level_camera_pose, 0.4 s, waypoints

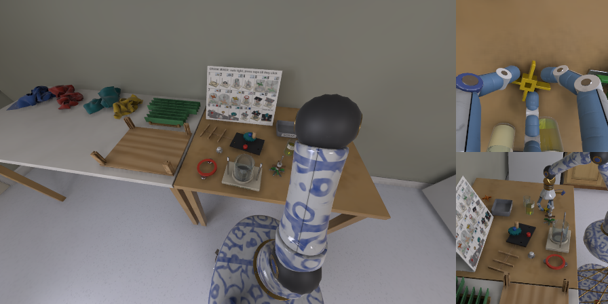R 342 610 402, 0 100 0, -87 0 50, 32, tips 0 -26 146, 18 11 146, -21 13 146. Base. Camera 624, 0 77 63, 100 0 0
R585653351500600500413500550032t500500500i500500500m500500500 B500500500

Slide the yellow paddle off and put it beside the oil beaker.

R585650350500600500413500550046t500496501i508504501m495502501
